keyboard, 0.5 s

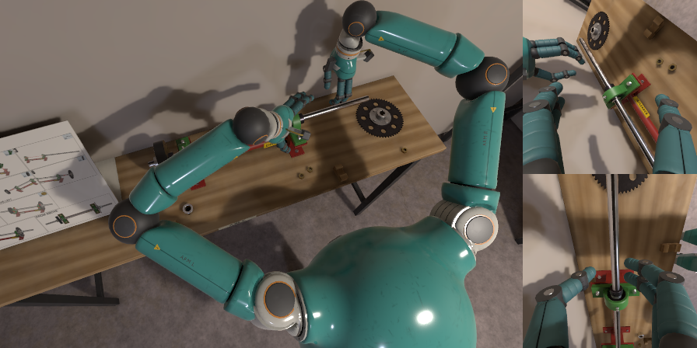R 216 662 572, -2 100 -1, 34 0 -94, 40, tips 0 -29 146, 12 28 147, -12 28 147. L 99 630 437, 48 71 52, -30 69 -66, 126, tips 0 75 146, 12 -74 147, -12 -74 147. Base. Camera 841, 1 91 42, 100 -1 0

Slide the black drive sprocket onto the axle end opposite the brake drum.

R> d35 f8 w8 e6 j2 z10 thumb 0 -5 0 index 0 4 0 middle 0 4 0
